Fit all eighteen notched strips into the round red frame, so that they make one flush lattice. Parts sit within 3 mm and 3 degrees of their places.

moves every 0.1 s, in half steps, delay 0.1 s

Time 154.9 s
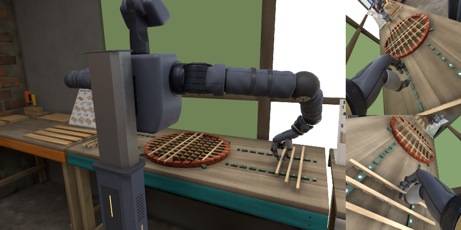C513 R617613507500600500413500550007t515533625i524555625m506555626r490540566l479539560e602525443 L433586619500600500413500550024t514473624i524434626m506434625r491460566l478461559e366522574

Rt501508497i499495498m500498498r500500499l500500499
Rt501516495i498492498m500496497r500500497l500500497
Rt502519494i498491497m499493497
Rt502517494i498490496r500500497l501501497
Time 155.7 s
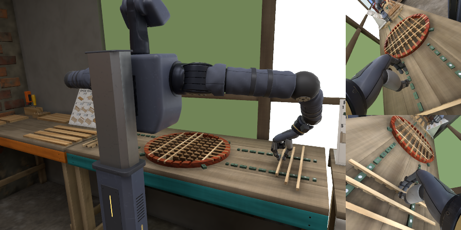C513 R617613507500600500413500550004t515536624i524555626m506555625r490540562l480538555e602525443 L433586619500600500413500550024t514473624i524434626m506434625r491460566l478461559e366522574

hold
hold
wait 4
R500474500
R496448503
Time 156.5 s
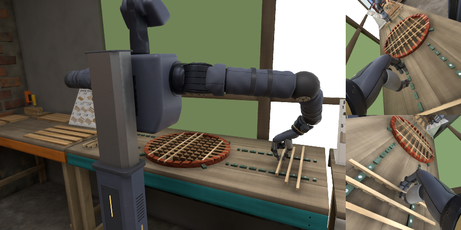C513 R617613507500600500413500550004t515536624i524555626m506555625r490540562l479538555e602524442 L433586619500600500413500550024t514473624i524434626m506434625r491460566l478461559e366522574

R474434514
R448436528
R422460545
R401486556e504492510
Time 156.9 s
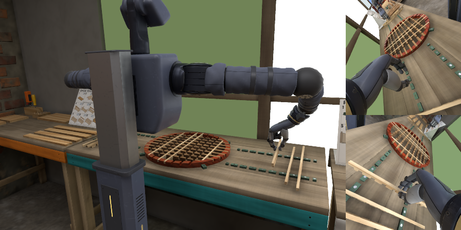C513 R606599513500600500413500550004t515536624i524555626m506555625r490540562l479538555e601521438 L433586619500600500413500550024t514473624i524434626m506434625r491460566l478461559e366522574

R394500559e505496521
R394500559e507500531
R395500557e509500543
R396500559e508502553
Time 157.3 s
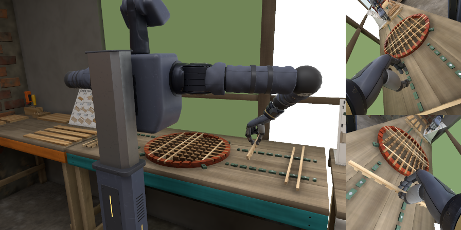C513 R583599526500600500413501550004t515536624i524555626m506555625r490540562l479538555e602520445 L433586619500600500413500550024t514473624i524434626m506434625r491460566l478461559e366522574

R394500559e508502562
R394500559500500502500e505498574
R396498559
R396498559500500500500
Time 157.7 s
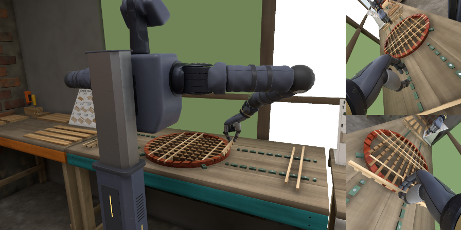C513 R559599539500600499413500549004t515536624i524555626m506555625r490540562l479538555e603520461 L433586619500600500413500550024t514473624i524434626m506434625r491460566l478461559e366522574

R394500557e491496597
R394500557e483494602
R396500559e473492610
R396500559500500502500e464492609
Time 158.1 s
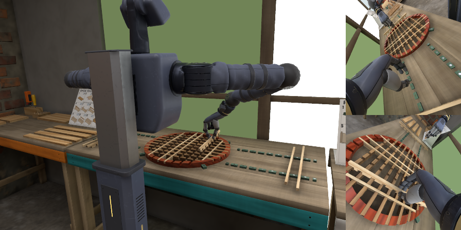C513 R535599552500600499413501549004t515536624i524555626m506555625r490540562l479538555e600519484 L433586619500600500413500550024t514473624i524434626m506434625r491460566l478461559e366522574

R396498559e456490608
R396498559
R395498557500500500500
R394500557
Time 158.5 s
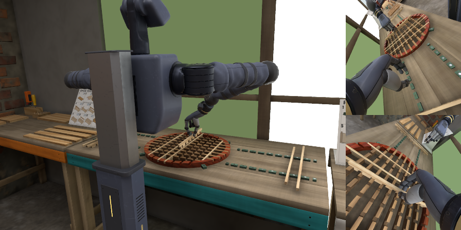C513 R512599565500600498413500549004t515536624i524555626m506555625r490540562l479538555e588518507 L433586619500600500413500550024t514473624i524434626m506434625r491460566l478461559e366522574

R396500559e421500589
R398500558e415502580
R405502553e419508567
R416508545500502502500e429516552
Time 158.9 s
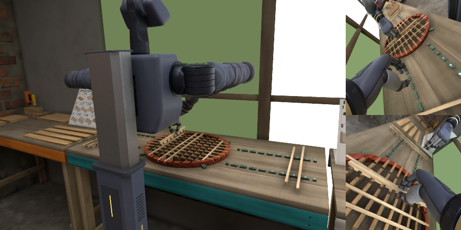C513 R489599577500600498413501549004t515536624i524555626m506555625r490540562l479538555e570519525 L433586619500600500413500550024t514473624i524434626m506434625r491460566l478461559e366522574

R450524528e452522532
R481538511
R498524502
hold
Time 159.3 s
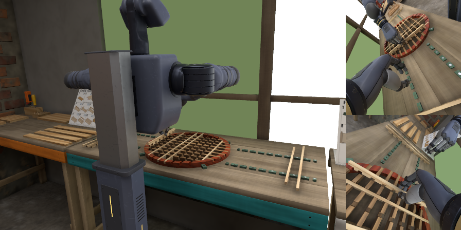C513 R482605581499600498413500550004t515536624i524555626m506555625r490540562l479538555e563523530 L433586619500600500413500550024t514473624i524434626m506434625r491460566l478461559e366522574

hold
hold
hold
hold
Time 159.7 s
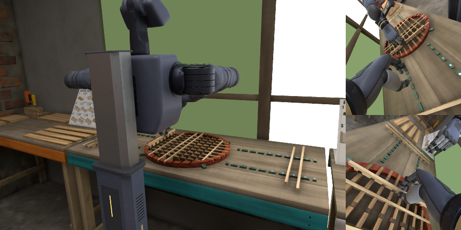C513 R482605581499600498413500550004t515536624i524555626m506555625r490540562l479538555e563523530 L433586619500600500413500550024t514473624i524434626m506434625r491460566l478461559e366522574

R502500500
hold
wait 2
R502502500
R500504500
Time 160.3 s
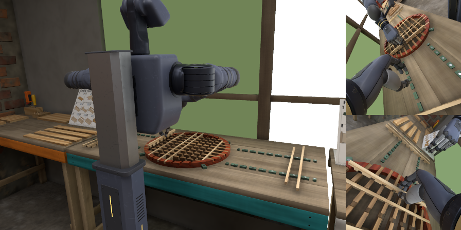C513 R482605581499600498413500550004t515536624i524555626m506555625r490540562l479538555e563523529 L433586619500600500413500550024t514473624i524434626m506434625r491460566l478461559e366522574

R500506500498502500500
R498506500498504500500
R498508500
R500508500
